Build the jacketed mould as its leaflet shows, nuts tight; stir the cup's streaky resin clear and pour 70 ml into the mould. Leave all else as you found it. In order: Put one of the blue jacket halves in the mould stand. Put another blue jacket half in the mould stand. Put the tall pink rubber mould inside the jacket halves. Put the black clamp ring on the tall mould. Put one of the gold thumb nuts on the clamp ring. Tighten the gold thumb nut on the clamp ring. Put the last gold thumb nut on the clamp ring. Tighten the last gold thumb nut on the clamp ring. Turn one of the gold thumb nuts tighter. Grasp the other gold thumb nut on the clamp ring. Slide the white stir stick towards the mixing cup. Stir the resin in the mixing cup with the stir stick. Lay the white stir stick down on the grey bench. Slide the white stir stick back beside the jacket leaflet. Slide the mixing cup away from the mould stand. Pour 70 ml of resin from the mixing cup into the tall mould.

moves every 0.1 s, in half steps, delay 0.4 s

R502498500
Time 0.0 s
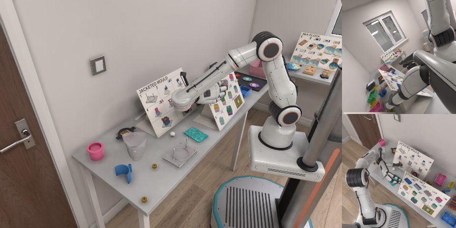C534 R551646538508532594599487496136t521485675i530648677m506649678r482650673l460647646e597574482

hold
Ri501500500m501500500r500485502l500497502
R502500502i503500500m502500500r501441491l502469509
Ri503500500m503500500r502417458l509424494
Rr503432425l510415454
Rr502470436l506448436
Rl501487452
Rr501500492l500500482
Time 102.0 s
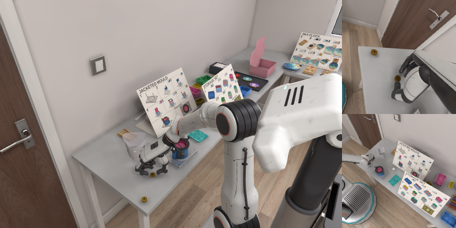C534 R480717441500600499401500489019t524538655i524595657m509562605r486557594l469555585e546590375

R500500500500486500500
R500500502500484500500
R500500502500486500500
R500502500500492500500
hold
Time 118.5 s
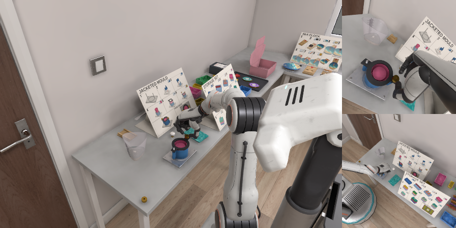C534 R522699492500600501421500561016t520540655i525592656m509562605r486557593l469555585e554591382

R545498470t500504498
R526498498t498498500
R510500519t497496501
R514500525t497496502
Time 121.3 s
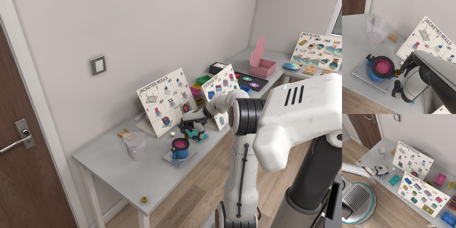C534 R527699490500600500421500561014t525542655i524593657m509562605r486557593l469555585e555591380

R478498474t504505499
R470498481t505507498
R486498479t505508498
R525498466t503509497
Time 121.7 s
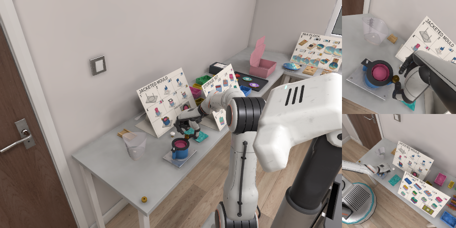C534 R522699492501600500421500561017t521538656i524591657m509562605r486557593l469555585e554591382

R545498470t501506498
R526498496t499499500
R510500519t498497501
R514500527i500499500
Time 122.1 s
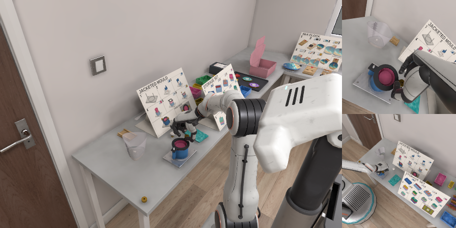C534 R518699487500600500421500561015t526541655i525592657m509562605r486557593l469555585e553590378

R522500522i500498500
R529500515i500497499
R510500519
R473500534i500495498
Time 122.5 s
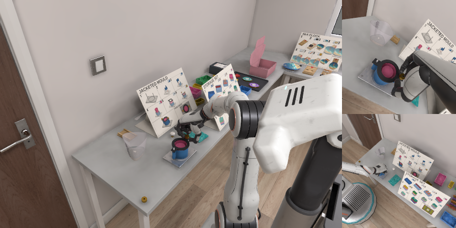C534 R523699485500600501421500561012t526544654i525593657m509562605r486557593l469555585e554590376

R457498534
R474498518i500499500
Ri500500501
Ri500501500
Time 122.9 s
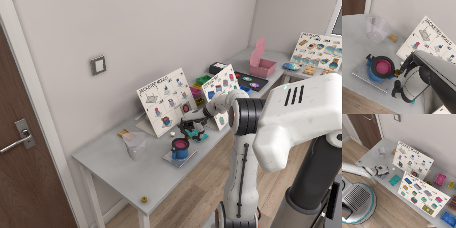C534 R527699490500600500421500561014t525542654i524593657m509562605r486557593l469555585e555591380

Rt502504499
R497500490
R498500480t502505499
R493498471
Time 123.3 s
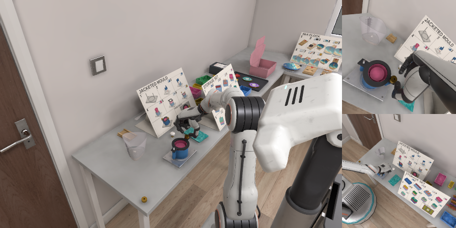C534 R522699495501600500421501561016t523539655i524591657m509562605r486557593l469555585e554592385

R485498468t505504499
R475500472
R468500481t507507497
R486498479t505509497
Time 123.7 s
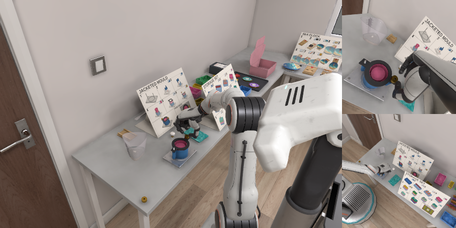C534 R522699493500600501421500561015t521541655i525592656m509562605r486557593l469555585e554591383

R525498466t502510497
R543498470t500505499
R526498498t498498501
R512500519t497496501
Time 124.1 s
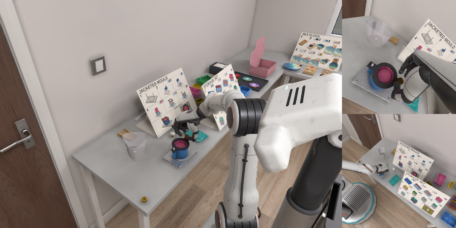C534 R518699488500600500421500561018t526538656i525592656m509562605r486557593l469555585e553590379

R514500527t498496501i500499500
R522498522
R529498515t499499501i500497500
R510500517i500496499
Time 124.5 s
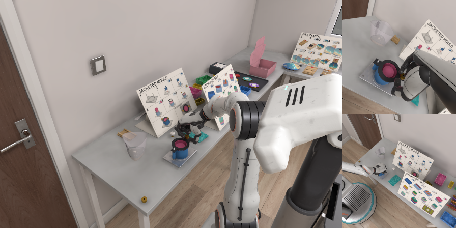C534 R523699484500600501421499561010t527546653i525592656m509562605r486557593l469555585e554589375

R473500534i500494498
R455500528
R474500500i500499500
R488498477i500501500
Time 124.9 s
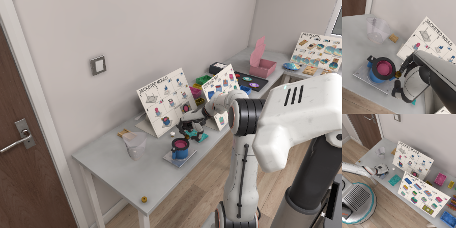C534 R527699489500600500421500561015t525542654i524595658m509562605r486557593l469555585e555590379

R485498470t503503499
R476498474t505504498i500501500
R470500481t506506498
R479498484t505509497
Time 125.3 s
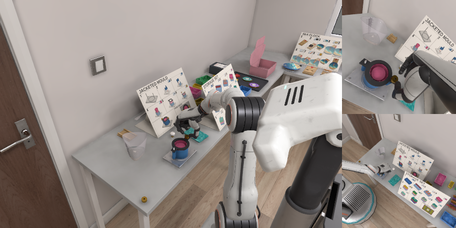C534 R522699493501600500421501561015t522539656i525590656m509562605r486557593l469555585e554591383

R506498480t503509497
R520498482t501507498
R515498489t499501500
Rt498497501
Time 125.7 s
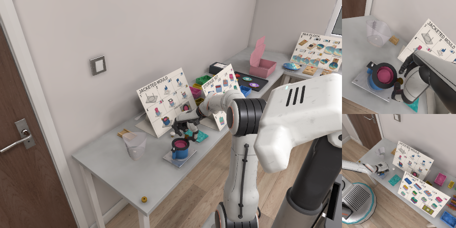C534 R518699488500600500421500561019t525536656i525591656m509562605r486557593l469555585e553590379

Rt498496501
Rt498497501
R500490498t498495501i499504500
R500472498
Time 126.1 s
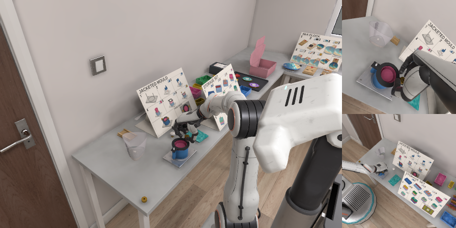C534 R520699485500600501421500561010t527546653i525592656m509562605r486557593l469555585e553590376

R486462477500490500500
R463464440500474500500t500499500
R448478413500462500500
R441490402498458500500
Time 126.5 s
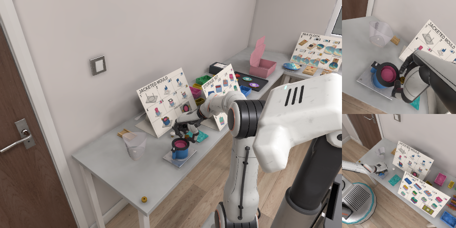C534 R520699485500600500421500561015t524541655i524592656m509562605r486557593l469555585e553590376

R439498398498456500500
R437500396498454502500
R437500394496452502500
R437500396496454502500
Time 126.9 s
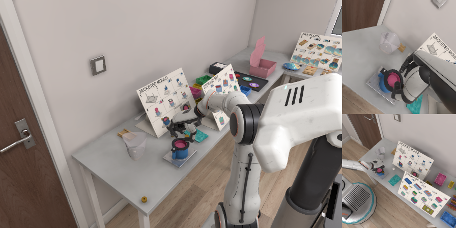C534 R513692474500600501412500547020t524538655i524596656m509562605r486557593l469555585e553588368

R437500396496454502500
R437500394496454502500
R437508396496454502500
R439520398496456502500
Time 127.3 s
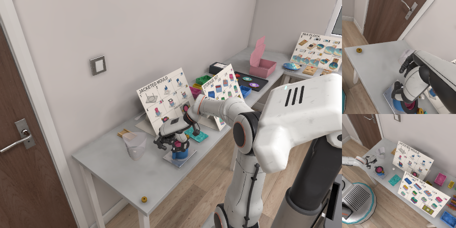C534 R500692452501600502401500515020t524538655i524596656m509562605r486557593l469555585e554587359

R441538402496456502500
R446554409496460502500
R455568422496466502500
R465574441496474504500
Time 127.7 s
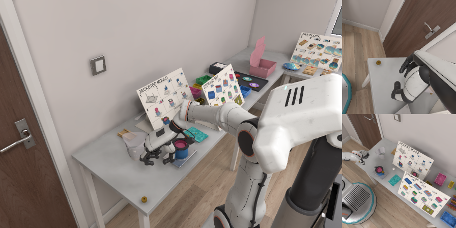C534 R486692430501600502402501481020t524538655i524596656m509562605r486557593l469555585e556588354

R479568462496484504500
R492550483
R500528496
R502512500500500502500
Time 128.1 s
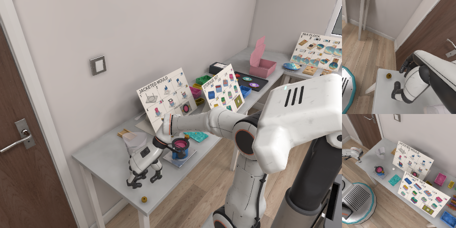C534 R474703411502600501412502453020t524538655i524596656m509562605r486557593l469555585e553587358

hold
R500498500
hold
R502500500
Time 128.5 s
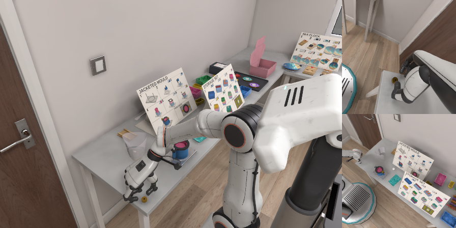C534 R471714406501600500415501447020t524538655i524596656m509562605r486557593l469555585e548588364

R502502500
R504504500
R506506499
R506508499
R504510500500498500500
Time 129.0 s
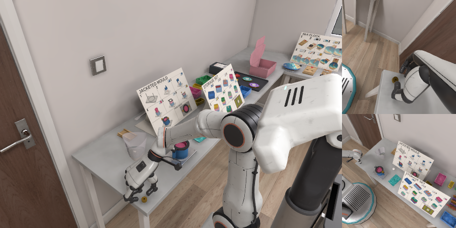C534 R471714406500600500415500447020t524538655i524596656m509562605r486557593l469555585e548588364

R502510500
R502510500
R502510498
R502510500
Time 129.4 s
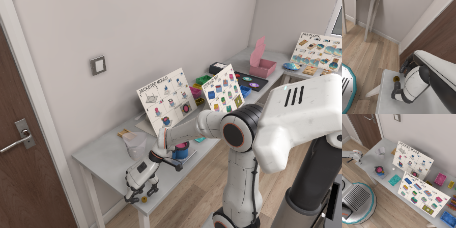C534 R472716406500600500415500447020t524538655i524596656m509562605r486557593l469555585e548588365

R500510500
R500510500
R500508500
R502504500
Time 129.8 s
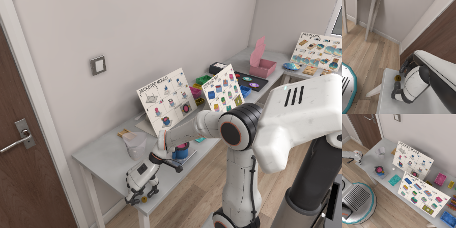C534 R472718406500600500416500446020t524538655i524596656m509562605r486557593l469555585e547588366

R502498500
Ri500500501
hold
hold
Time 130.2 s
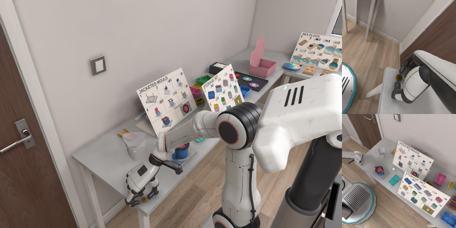C534 R472720406500600500416500446019t524538655i524595656m509562605r486557593l469555585e546589368

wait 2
Rt500502500i500498500
Rt500505500i500495500
hold
Ri501495500
Ri501495500
Rt500502500i500495500
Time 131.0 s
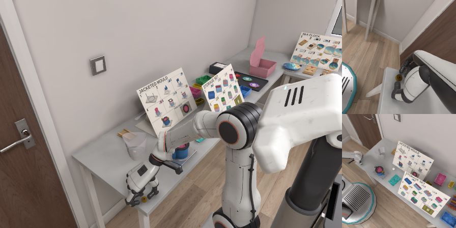C534 R472720406500600500416500446019t524538655i524595657m509562605r486557593l469555585e546589368

Rt500503500i500495500
Rt500499500i500499500
R502502500t501501499i501498499m500500499l501500499
Rt501503498i501496498m500500496r500500496l501501497
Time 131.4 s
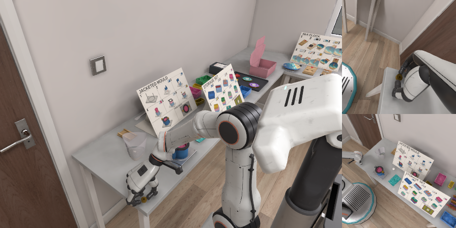C534 R472720406500600500416500446011t524543655i525589657m509562605r486557593l469555585e546589368

Rt501505497i501495497m500500495l501501496
Rt500505498i500495498m500500495r500500496l501501496
Rt500506498i500494498m500500495r500500496l501501496
Rm500500496r500500496
